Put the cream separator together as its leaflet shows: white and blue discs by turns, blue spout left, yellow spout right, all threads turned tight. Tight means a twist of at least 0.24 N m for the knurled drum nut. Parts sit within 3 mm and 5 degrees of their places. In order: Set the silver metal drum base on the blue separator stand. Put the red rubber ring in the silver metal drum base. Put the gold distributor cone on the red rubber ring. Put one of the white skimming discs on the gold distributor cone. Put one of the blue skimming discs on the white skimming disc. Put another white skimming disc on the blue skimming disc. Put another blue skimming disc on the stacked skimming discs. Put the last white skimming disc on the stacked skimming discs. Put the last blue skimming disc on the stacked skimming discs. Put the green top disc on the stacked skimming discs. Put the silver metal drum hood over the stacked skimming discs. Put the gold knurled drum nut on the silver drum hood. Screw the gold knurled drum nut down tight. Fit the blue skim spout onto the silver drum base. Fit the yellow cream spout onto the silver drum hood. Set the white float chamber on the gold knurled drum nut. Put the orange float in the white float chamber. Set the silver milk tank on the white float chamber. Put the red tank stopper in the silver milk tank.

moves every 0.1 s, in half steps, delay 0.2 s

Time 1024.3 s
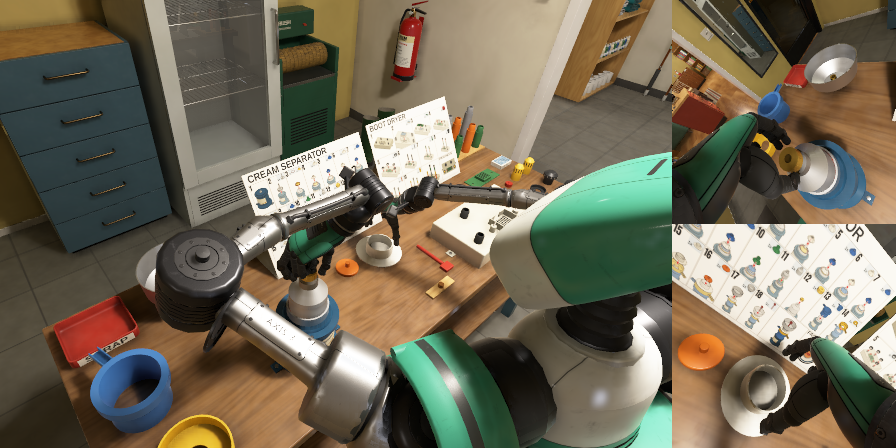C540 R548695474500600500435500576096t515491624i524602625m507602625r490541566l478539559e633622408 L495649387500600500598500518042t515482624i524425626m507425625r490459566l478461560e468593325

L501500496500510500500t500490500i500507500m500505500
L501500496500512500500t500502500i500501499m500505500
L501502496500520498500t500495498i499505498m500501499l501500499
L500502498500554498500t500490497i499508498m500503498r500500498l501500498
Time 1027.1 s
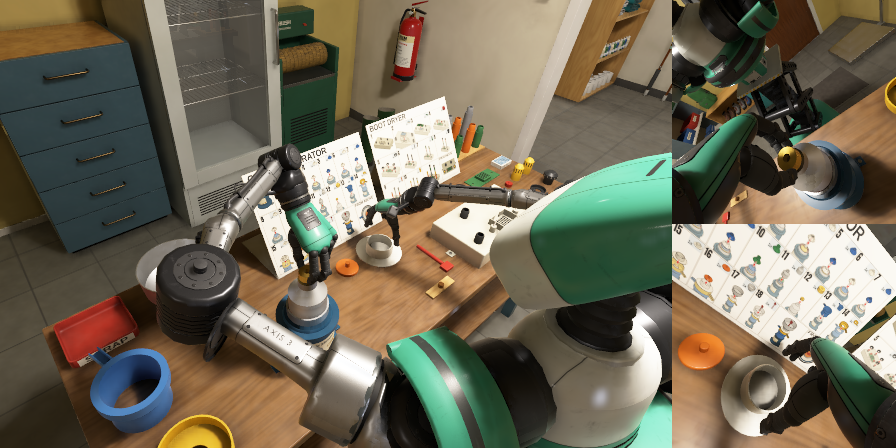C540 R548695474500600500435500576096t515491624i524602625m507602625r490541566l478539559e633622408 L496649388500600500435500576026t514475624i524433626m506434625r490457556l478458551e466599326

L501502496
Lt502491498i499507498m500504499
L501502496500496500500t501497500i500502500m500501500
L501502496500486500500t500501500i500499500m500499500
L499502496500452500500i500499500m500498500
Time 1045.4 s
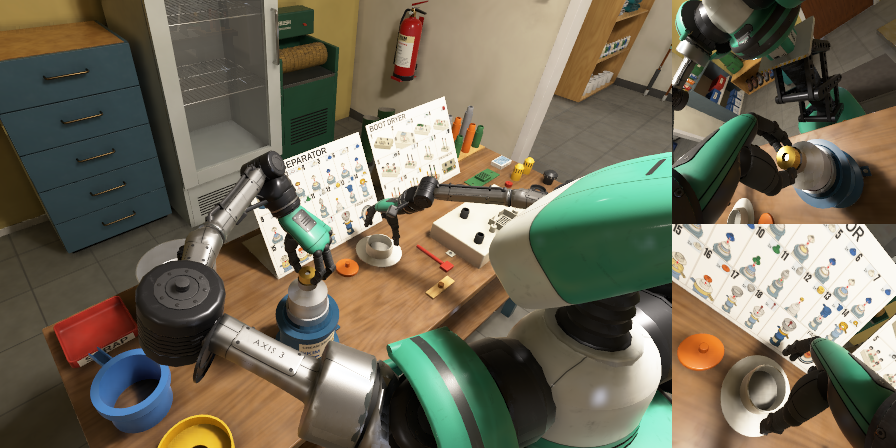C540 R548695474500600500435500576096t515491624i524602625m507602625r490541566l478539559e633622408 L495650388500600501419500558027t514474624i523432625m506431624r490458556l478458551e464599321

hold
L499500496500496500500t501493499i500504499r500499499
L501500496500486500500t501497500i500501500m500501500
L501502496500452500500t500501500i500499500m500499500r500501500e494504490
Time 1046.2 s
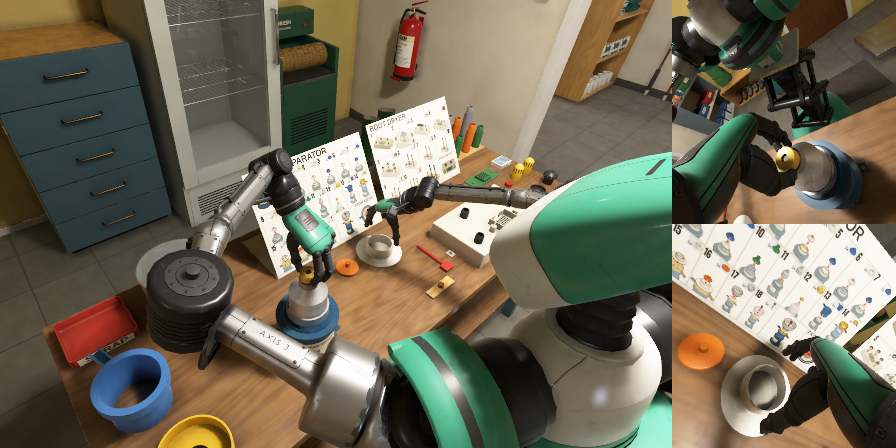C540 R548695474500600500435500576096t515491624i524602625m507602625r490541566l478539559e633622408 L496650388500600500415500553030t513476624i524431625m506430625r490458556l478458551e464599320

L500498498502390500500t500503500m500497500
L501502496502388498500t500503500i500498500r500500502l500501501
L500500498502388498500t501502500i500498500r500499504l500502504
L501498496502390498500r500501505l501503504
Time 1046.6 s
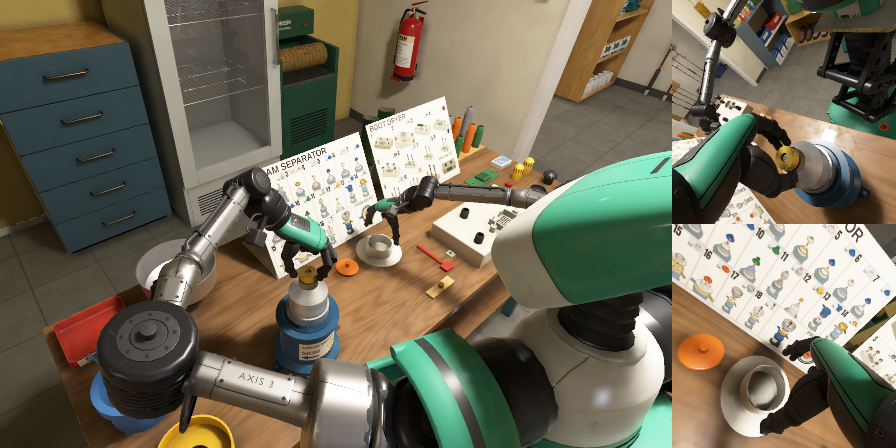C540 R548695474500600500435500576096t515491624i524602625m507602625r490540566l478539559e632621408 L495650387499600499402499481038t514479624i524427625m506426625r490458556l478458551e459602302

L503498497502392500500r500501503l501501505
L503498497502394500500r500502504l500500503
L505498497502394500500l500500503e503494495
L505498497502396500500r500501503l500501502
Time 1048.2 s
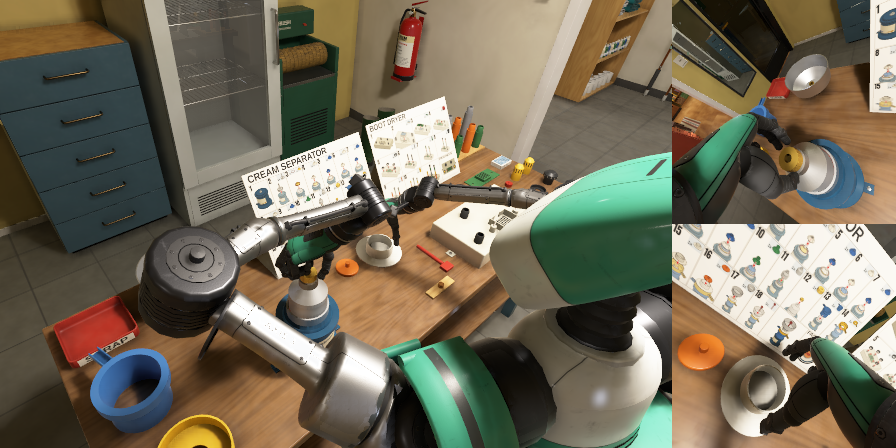C540 R548695474500600500435500576096t515491624i524602625m507602625r490541566l478539559e633622408 L495650388500600501600500503041t514481624i524425625m506425625r490460566l479461559e469586321

hold
hold
L500500498500504500500t500496500i500504500m500504500e506496510
L500502498500508500500t500490500i500510500m500509500
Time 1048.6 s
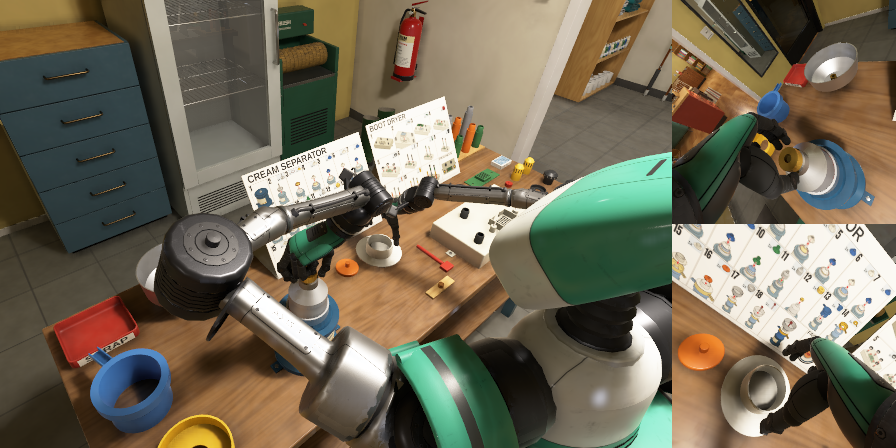C540 R548695474500600500435500576096t515491624i524602625m507602625r490540566l478539559e633622408 L495650387500600500598500519041t515481624i524425625m506425625r490460566l479461559e470586325

L503500497500510500500t500489500i500512500m500511500
L501502496500512500500t501499500i500499500m500498500
L501500496500512498500t501497498i499498499m500497499r500499498l500500499
L500502498500520500500t501492498i499500499m500499499r500500497l500500497
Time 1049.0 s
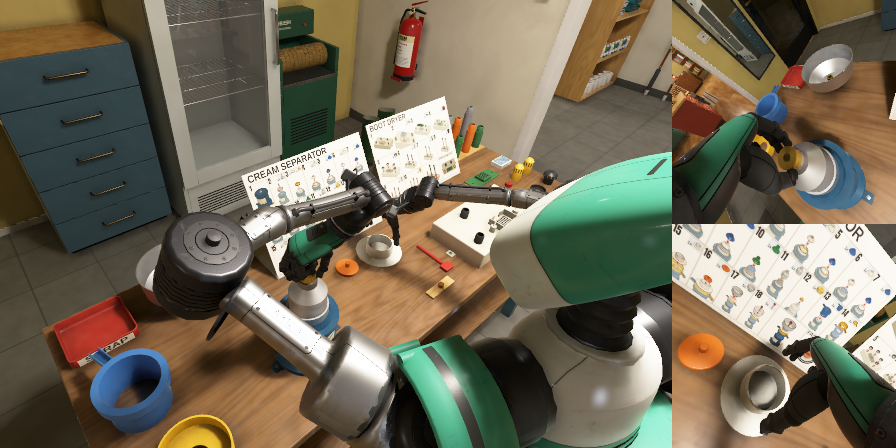C540 R548695474500600500435500576096t515491624i524602625m507602625r490540566l478539559e633622408 L496650388500600500599500515028t514476625i524432626m506433625r490460566l479461559e470586324

L500500498500554500500t501491498i499503499r500500497
L501500496500592500500t500491498i500506499m500504499r500500497l501500497e470518440
L501500494502612498500i500507499m500504499r500500497
L501500494502618498500r500500497l501499498
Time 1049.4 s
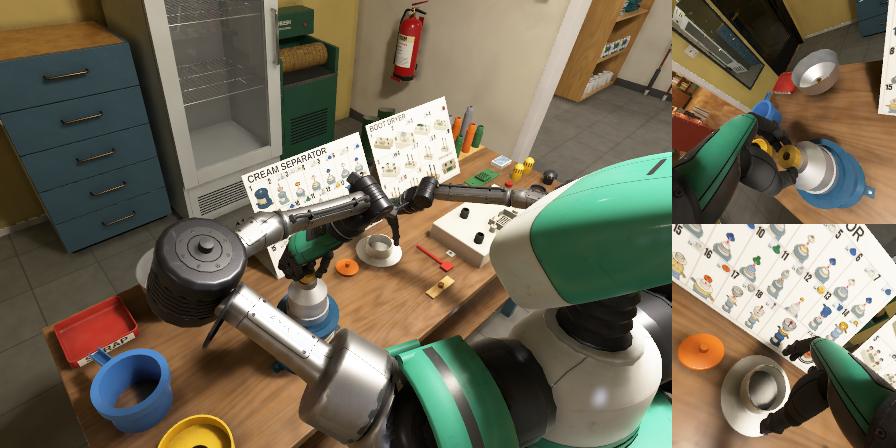C540 R548695474500600500435500576096t515491624i524602625m507602625r490540566l478539559e633622408 L496650388500600499600500496028t516473624i523430625m506431624r490460563l479461557e468586320

L499498496502618500500r500500497l500500498e468560397
L499498496502618500500t499491499l500500498
L501498496502616498500r500499497l500500498
L501498496502614498500
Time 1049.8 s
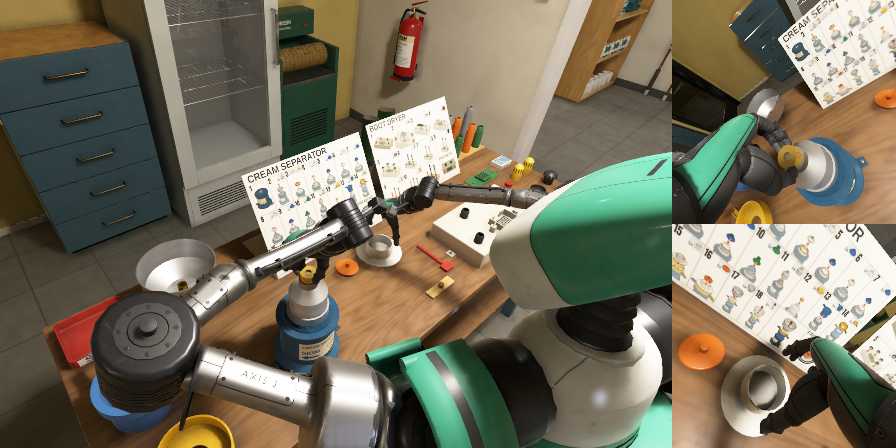C540 R547695474500600500435500576096t515491624i524602625m507602625r490540566l478539559e633622408 L496650388500600499568499426027t516473624i524431625m506432624r490460560l479460554e461595299

L499500496502608498500
L498500498502604498500i499508498m500504499r499499499l500499499
L500500498502604498500e499490522
L500500498502606498500
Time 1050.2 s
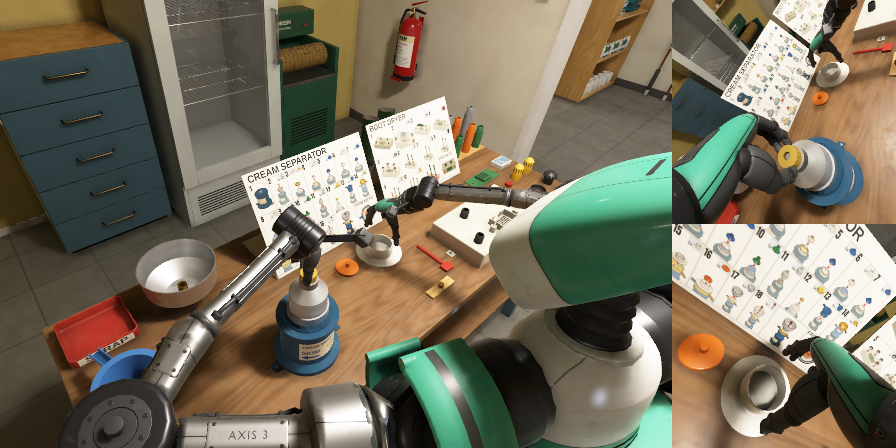C540 R547695474500600500435500576096t515491624i524602625m507602625r490541566l478539559e633622408 L496650387499600498496498400027t515473624i524430625m506431624r490459557l479460552e459607284

L499500496500608498500t501492497r500498499l500499499
L501502496500612498500
L503502497498616498500
L503502497498618498500
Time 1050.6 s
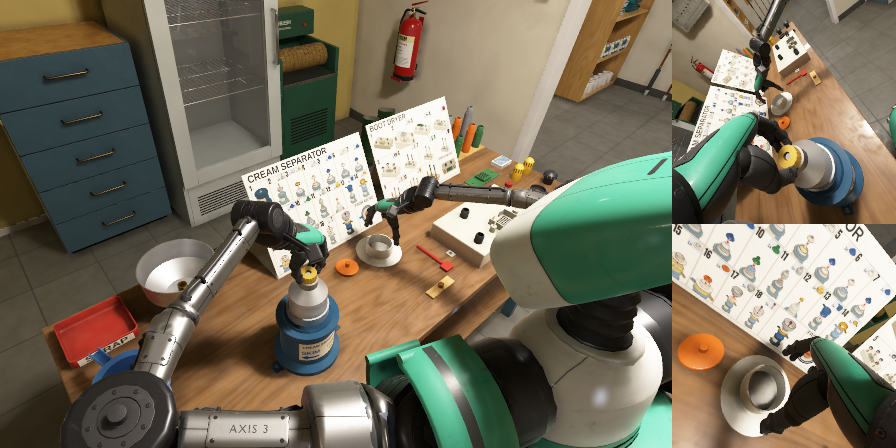C540 R548695474500600500435500576096t515491624i524602625m507602625r490540566l478539559e633622408 L495650388498600500431499428027t515472624i524430625m506431624r490458556l478459551e459605288

L503502495498618498500
L503502495498618498500e528486625
L501502494500618500500
L501502494500618500500e544482616
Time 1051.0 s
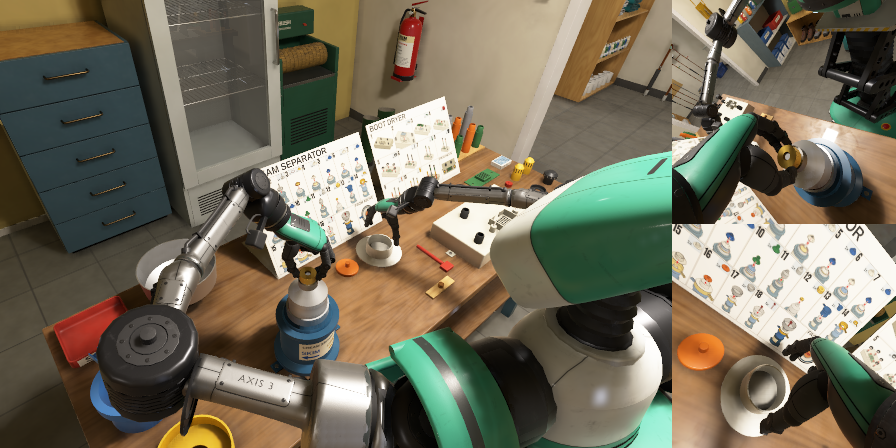C540 R548695474500600500435500576096t515491624i524602625m507602625r490541566l478539559e633622408 L495650388499600501400499500027t515473623i524430625m506432624r490457556l478458551e460602306

L501502494500598500500t502495499i499505499m500502500
L501500494498554502500t503494499
L499502494500518502500i499504499
hold
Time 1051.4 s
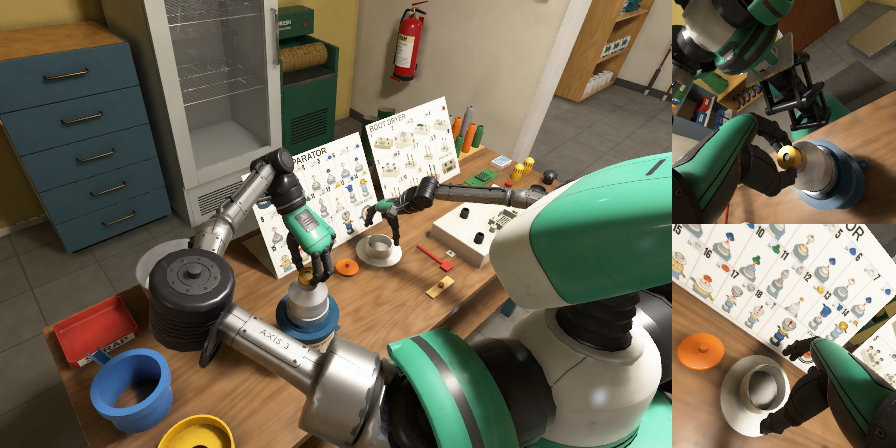C540 R548695474500600500435500576096t515491624i524602625m507602625r490540566l478539559e633622408 L496650388501600501429500570027t514474624i524431625m506432624r490457556l478458551e466599324

Lt502491498i500505499m500502499
Lt501492499i500504500
L499502496500494500500t501497500i500501500m500501500
L499502496500486500500t500501500i500499500m500499500
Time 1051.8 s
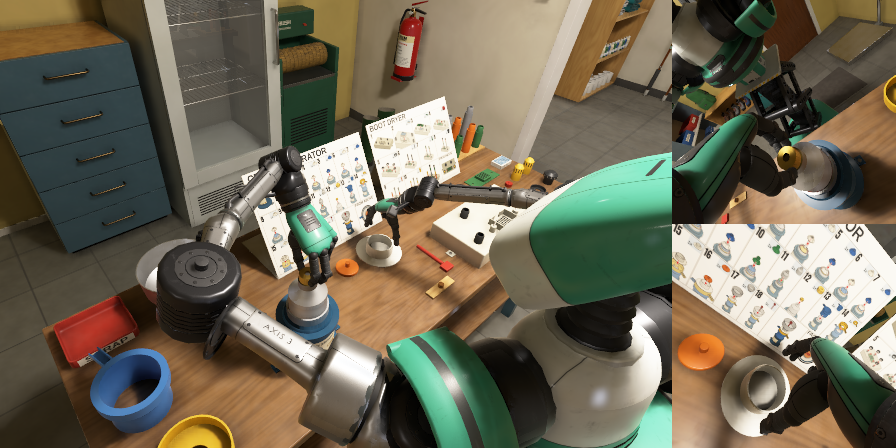C540 R548695474500600500435500576096t515491624i524602625m507602625r490540566l478539559e633622408 L496650388500600500435500576027t515474624i523431625m506432625r490457556l478458551e467599326

L499502496500452500500t500501500m500498500e495500493
L499502496500414500500t500502500i500498500m500498500
L499500496500390500500t500502500i500497500m500498500
Re478512497 L499500496500382500500t500504500i500496500m500497500e474514425
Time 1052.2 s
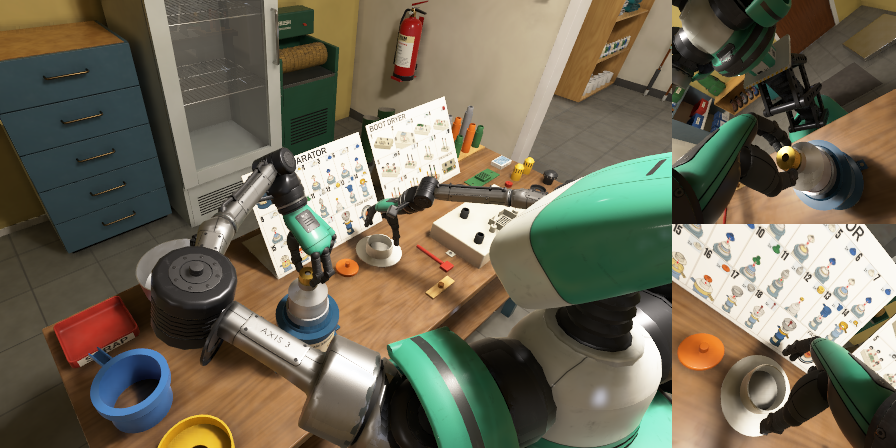C540 R548695474500600500435500576096t515491624i524602625m507602625r490541566l478539559e633622408 L496650388500600500421500561031t515476624i523430625m506430625r490457556l478458551e466599324

L498498498502382500500i500498500m500497500
L500498498502382500500
L501498496502382498500m500499500e492516416
L501498496502382498500
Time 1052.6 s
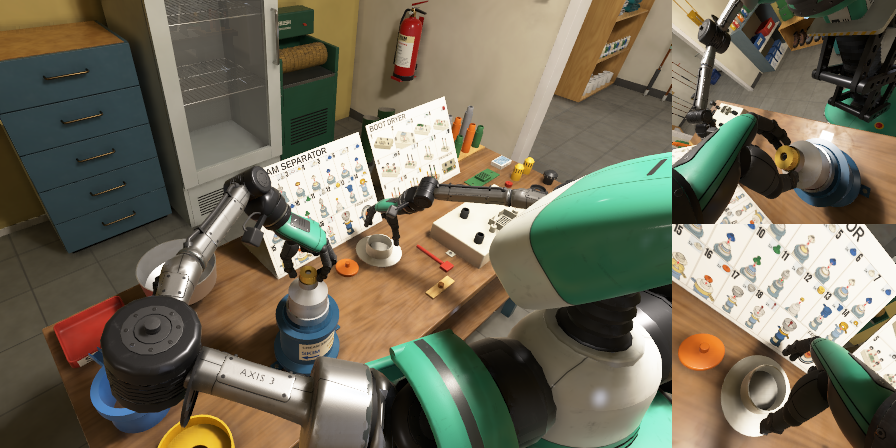C540 R548695474500600500435500576096t515491624i524602625m507602625r490540566l478539559e633621408 L495651388499600500401499487038t514480624i523427625m506426625r490457556l478458551e460601306

L503496497502386498500i500499500r500501502l500501501
L503498497502390498500
L505498497502394498500l500501501
L505500497502396500500r500500502l500500501
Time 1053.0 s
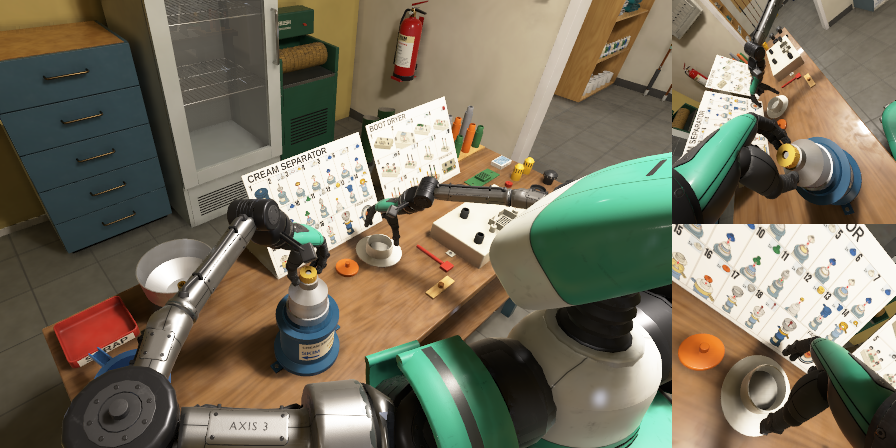C540 R548695474500600500435500576096t515491624i524602625m507602625r490540566l478539559e633622408 L495650387499600499440499420039t514480624i523426625m506426625r490458557l478459551e459606288

L505500497502394500500l501500502
L504500499500392500500t501501500r500500503l501501505
L502500498500390500500m500499500r500499503
L502500498500388502500t500501500r500502505l500500503
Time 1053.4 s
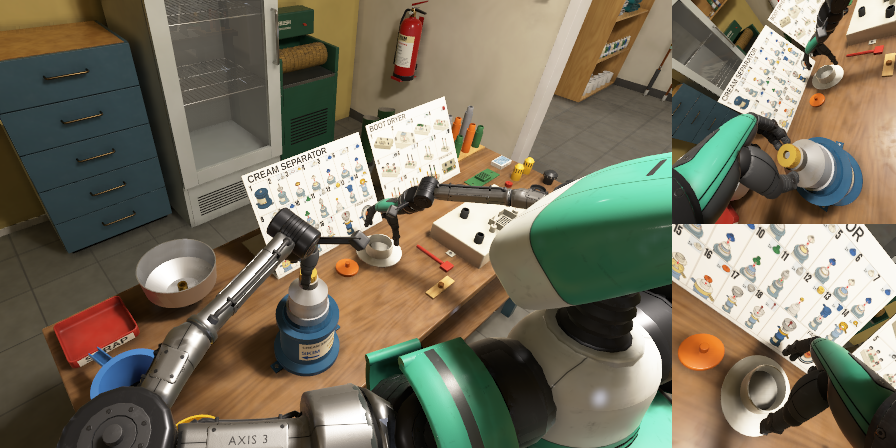C540 R548695474500600500435500576096t515491624i524602625m507602625r490540566l478539559e633621408 L495651387500600499510499400039t515480624i523425625m506426625r490458559l478460553e459607284

L502500498500404502500l500500502e513438605
L504500499500446502500i500499500r500502503l500500502
L502500498500482502500r500500502
L501500496
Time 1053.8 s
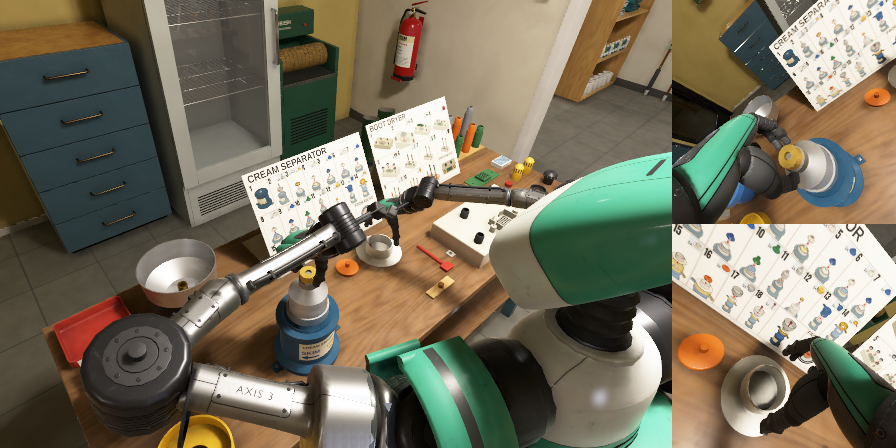C540 R548695474500600500435500576096t515491624i524602625m507602625r490540566l478539559e633621408 L495650388501600500571500430041t515481624i523425625m506425625r490460564l478460558e460598298

Ll501500501
Lt500498500i500502500m500502500
L502500498500504500500t500493500i500508500m500507500
L502500498500508500500t500489500i500512500m500511500
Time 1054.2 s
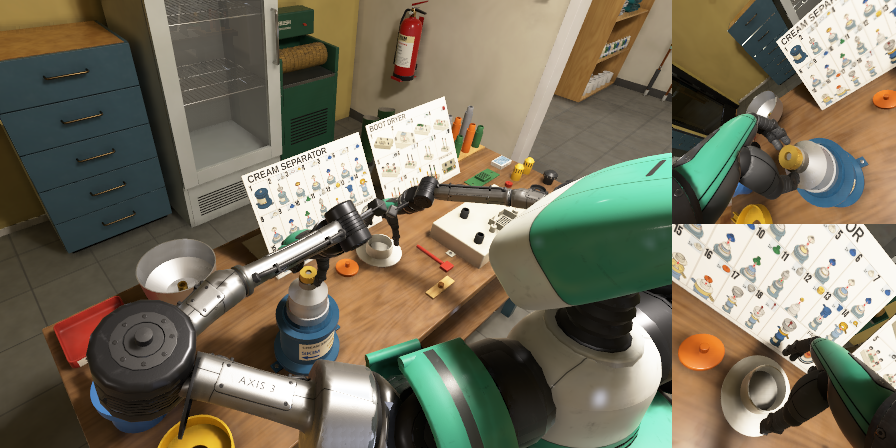C540 R547695474500600500435500576096t515491624i524602625m507602625r490540566l478539559e633622408 L495650387500600500573500431041t515481624i523425625m506425625r490459566l479460559e461596301

L501500496500510500500t500495500i500505500m500505500
L501502496500510500500i500500499m500499499r500500499l500500499
L501502496500512500500t501494498i500501499m500499499r500500497l500500497
L501502496500518500500t500495498
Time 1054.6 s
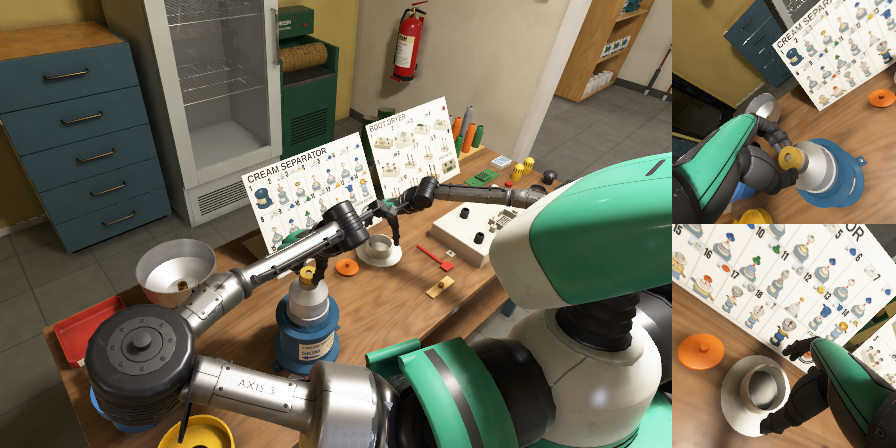C540 R548695474500600500435500576096t515491624i524602625m507602625r490540566l478539559e633622408 L496650388500600500569500428029t515475625i524431626m506432625r490459566l479460559e460597300

L501500496500548500500t500494499i499506499m500503500r500500497l501500498
L501500496500584500500r500500497l501499498
L499500496502604498500l500500498
L499500496502608498500r500500497l500500498
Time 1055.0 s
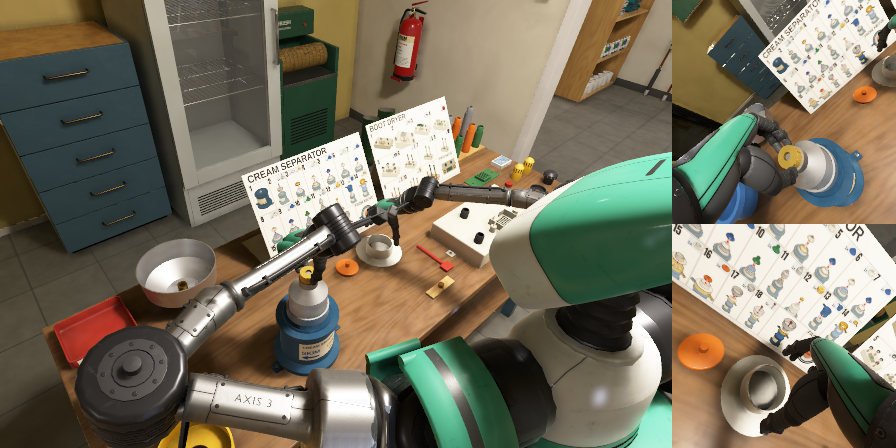C540 R548695474500600500435500576096t515491624i524602625m507602625r490540566l478539559e633622408 L496650388500600499550499414028t515474624i524430625m506432625r490460563l479460556e459600295

L501500496502606498500l500500498
L501500496502604500500m500503499r500499497l500499498e502498511
L499500496502604498500
L498500498500606498500
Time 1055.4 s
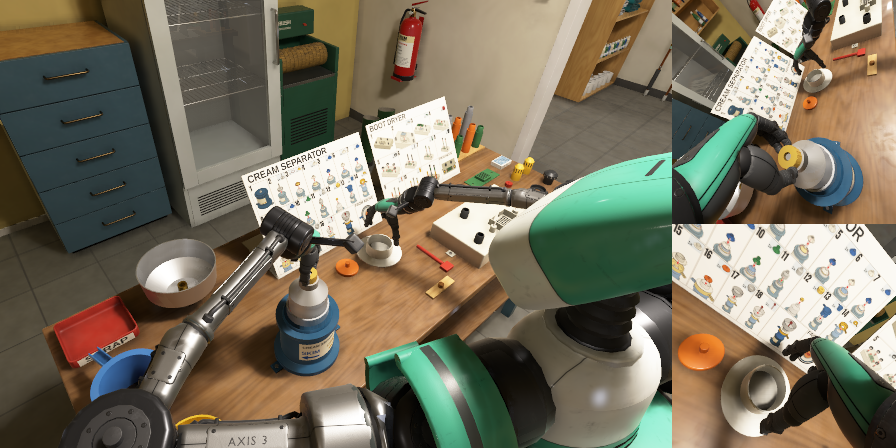C540 R548695474500600500435500576096t515491624i524602625m507602625r490540566l478539559e633622408 L496650388499600499479499402027t515474624i523430625m506432625r490460559l479460553e459608284

L501502496500608498500i500506499r499499499l500499499
L503502497500610500500e502468601
L503502497498612500500
L503502495498614500500t499495499i499507499r500499499
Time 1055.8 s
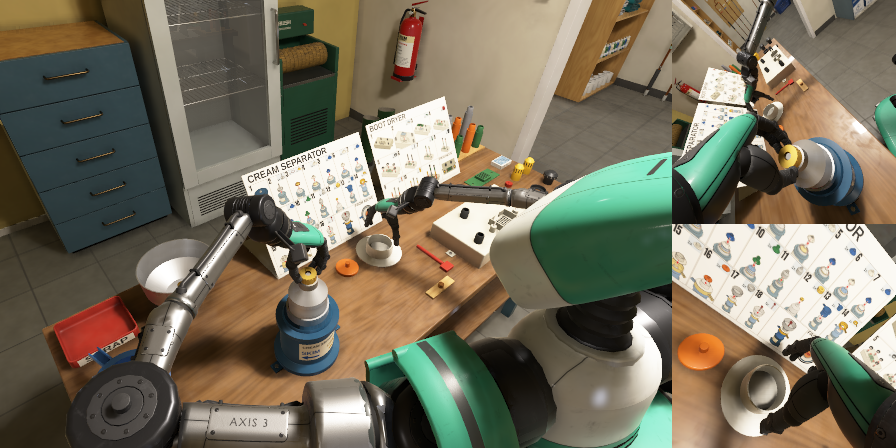C540 R548695474500600500435500576096t515491624i524602625m507602625r490540566l478539559e633621408 L495650388499600501419500441027t516473624i524430626m506433625r490458557l478459552e459606289

L504504493498614498500e521482626
L503502495500614498500t498495499e530484623
L501502496500614500500i500505499
L503504497500614502500t497494498i500503499e541494610
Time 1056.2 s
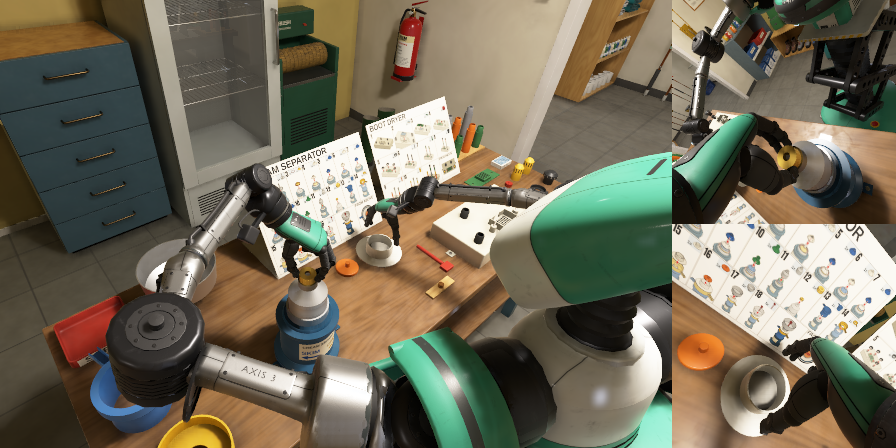C540 R548695474500600500435500576096t515491624i524602625m507602625r490540566l478539559e633621408 L495650388500600500401500515027t517474624i523431626m506432625r490457557l478458552e460602308

L503504497498590502500
L502502498500548502500
L503500497500516500500
Lt495494499i500499500m500505498
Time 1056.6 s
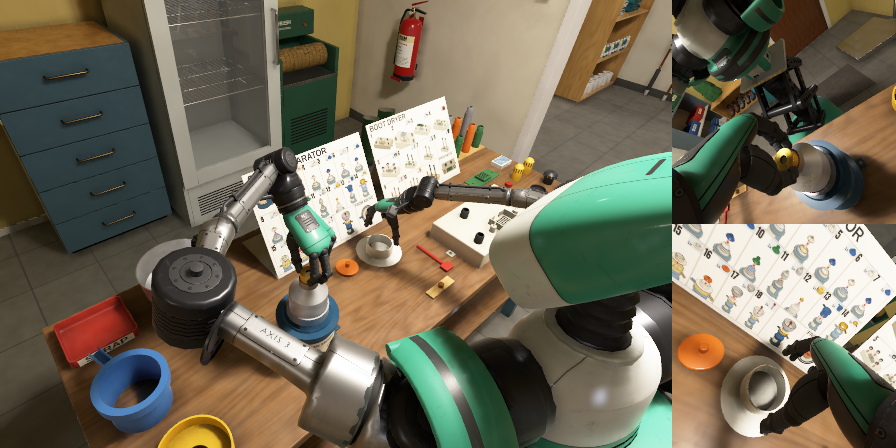C540 R547695474500600500435500576096t515491624i524602625m507602625r490541566l478539559e633621408 L495650388501600500433501574026t517474624i523434625m506431625r490457557l478458552e466599324

Li500501500
L502502498500498502500t496496499m500503499
L502502498500494502500t499498500m500501500
L502502498502484502500t501500500i500499500m500499500
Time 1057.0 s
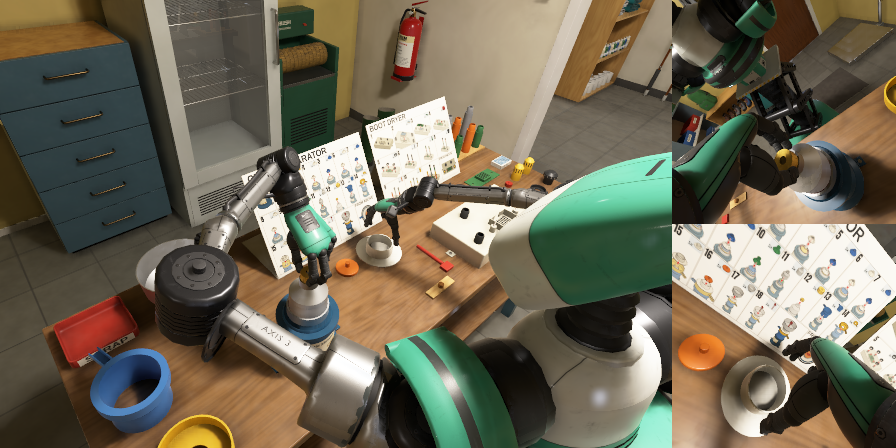C540 R547695474500600500435500576096t515491624i524602625m507602625r490540566l478539559e633621408 L495650387501600500435501576026t517474624i523434625m506431625r490457557l478458552e466600326

L502502498502452502500t500501500i500498500m500499500
L501500496500416502500t500502500i500497500m500498500e482506461
L499500496500394500500t500502500i500497500m500497500
L499500496502388500500t500505500i500494500m500496500r500501501l500501501e475510427
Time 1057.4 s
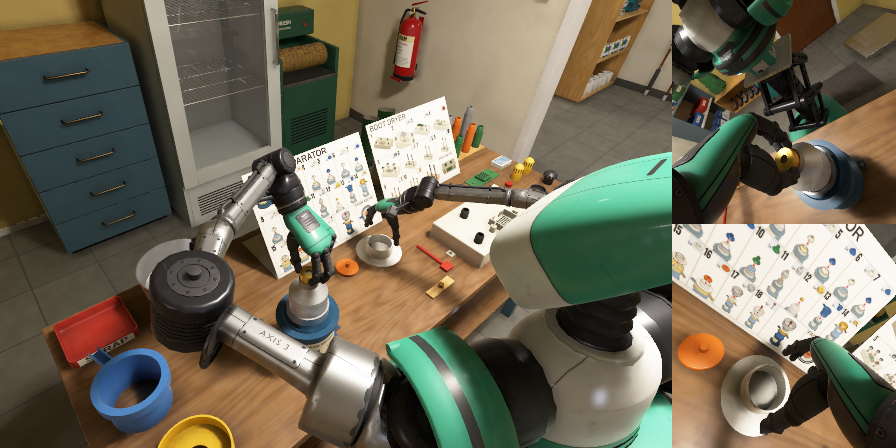C540 R548695474500600500435500576096t515491624i524602625m507602625r490540566l478539559e633621408 L496651388500600500420500560029t518476624i524433625m506430625r490457557l478458552e465600324

L499500496502388498500t499504500r500502504l501502503
L499498496502388498500t498503500i500496500m500498500r500501504l500501502e489510422
L501500496500390498500t498502500l501501505
L501498496500390500500i500499500r500502503
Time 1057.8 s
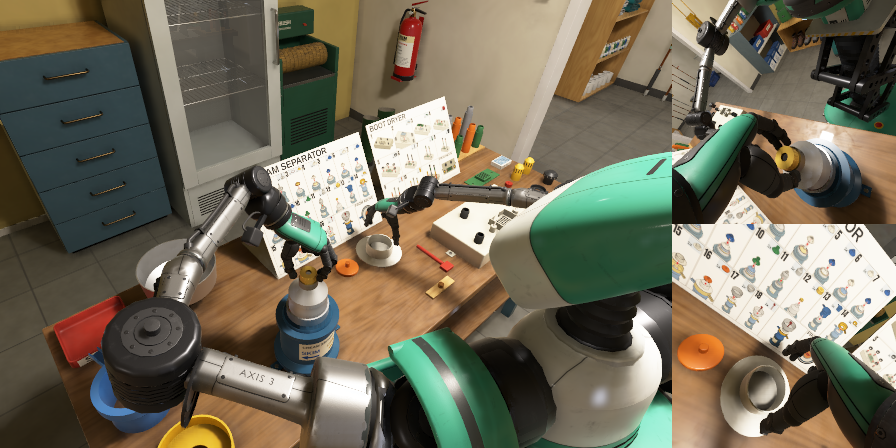C540 R548695474500600500435500576096t515491624i524602625m507602625r490540566l478539559e633621408 L495651388500600500401500489039t517480624i524427625m506426625r490459559l478460554e460602306

L501500496500390500500r500502504l501501504
L501498496502390500500l500500502
L503498497502392500500r500500502l500500502
L505498497502394500500
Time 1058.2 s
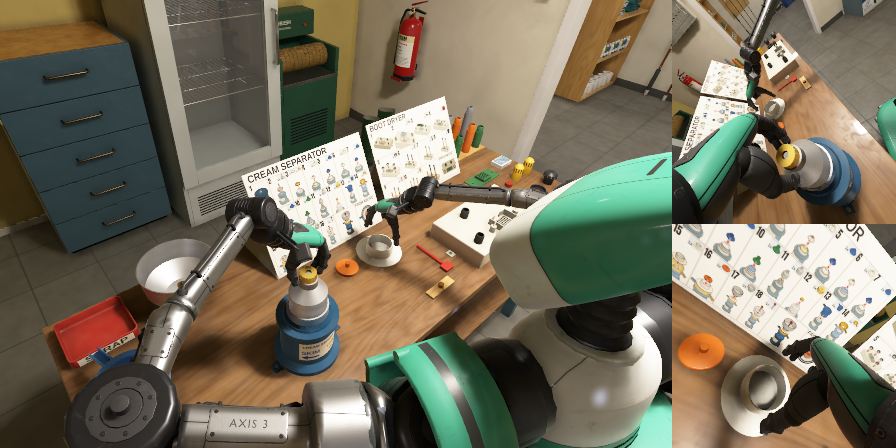C540 R548695474500600500435500576096t515491624i524602625m507602625r490541566l478539559e633621408 L495651388500600499436499423041t515481624i524426625m506425625r490461564l479461558e459606289

L505500497502396500500r500499501e502478519
L502500498502398502500r500499501
L500500498502428502500
L502500498502466502500
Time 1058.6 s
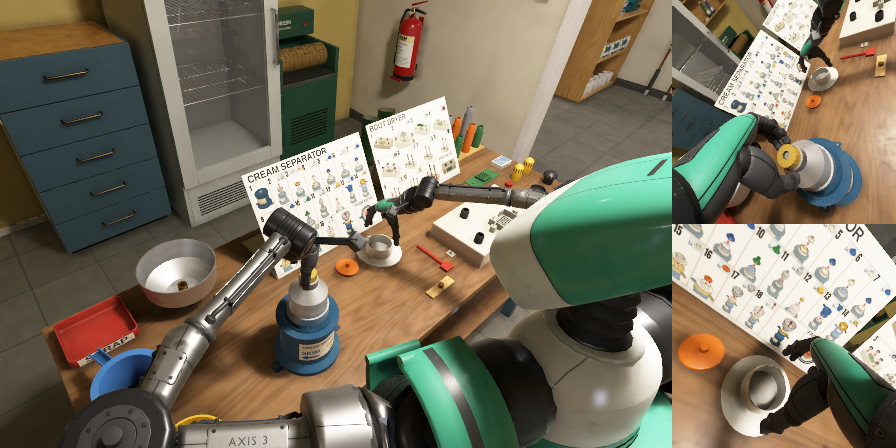C540 R548695474500600500435500576096t515491624i524602625m507602625r490540566l478539559e633621408 L496651387501600499504499400041t515481624i524425625m506425625r490460565l479461560e459608283

hold
hold
hold
hold
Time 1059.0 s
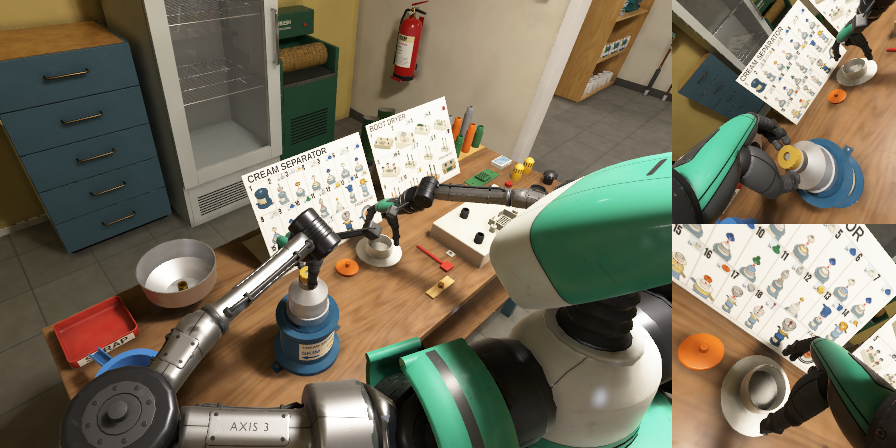C540 R548695474500600500435500576096t515491624i524602625m507602625r490540566l478539559e633621408 L496650388500600500527500404041t515481624i524425625m506425625r490460566l479461560e459604287

L501500496500504500500t500495500i500503500m500504500
L501500496500508500500t500490500i500509500m500510500
Lt500488500i500511500m500512500
L501502496500504500500t500498500i500499500m500500499
L501502496500504500500t501487496i499503498m500502497r500500498l500500498
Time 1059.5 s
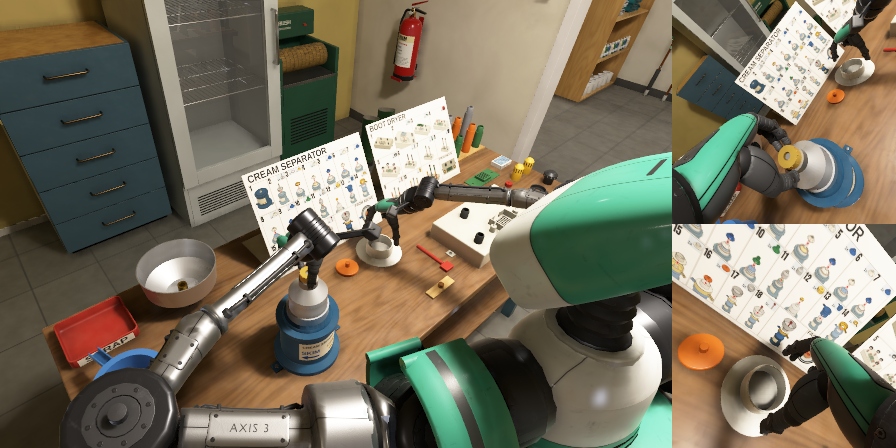C540 R548695474500600500435500576096t515491624i524602625m507602625r490540566l478539559e633621408 L496650388500600500525500403033t515477624i524428625m506430625r490460566l479461560e459605287

L501502496500504500500t502473490i498511496m500509495r500500497
L500502498500504500500t503467486i498518495m499516494r500500497l501500497
L500500498500504500500t503470487i498519495m499516494r500500497
L501500496500510500500t503467486i497522494m499519493r500500497l501499498
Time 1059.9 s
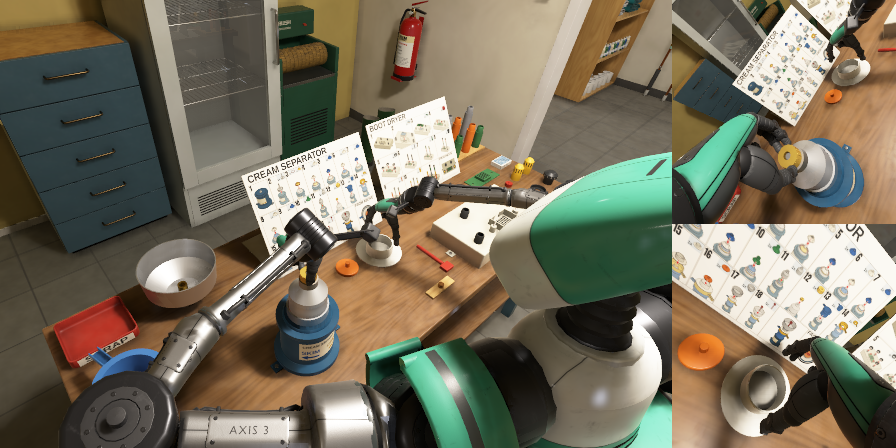C540 R548695474500600500435500576096t515491624i524602625m507602625r490540566l478539559e633621408 L496650388500600500522500402026t516471624i524429625m506431624r490460564l478461558e459605286

L501500496500518500500m500518493r500500497l501500498
L501500496500522500500t503466485r500500497l500500498
L501500496500524500500l500500498
L501500496500524500500m500516494r500499497l500500498
